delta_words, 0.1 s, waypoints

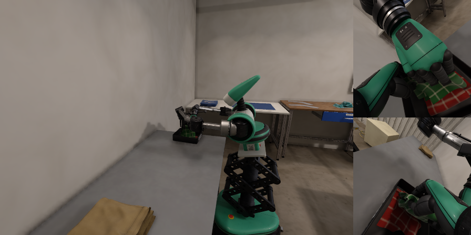R 152 580 1542, -3 99 -10, -35 -11 -93, 0, tips 15 43 122, 19 59 125, 4 58 125, -12 55 122, -27 55 110. L 67 579 1578, -3 100 -6, -36 -7 -93, 0, tips 16 -46 121, 22 -60 125, 4 -61 124, -12 -56 122, -27 -58 109. Base. Camera 681, 0 29 96, 100 1 0

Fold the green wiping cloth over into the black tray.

R down 1 away 3 tipaway 0 close 1t504525487i501480492m501492496r500499500l500501500 L right 1 down 1 away 3 tipaway 1t502478489i499516493m500508497r500499500l500499500 B500500500
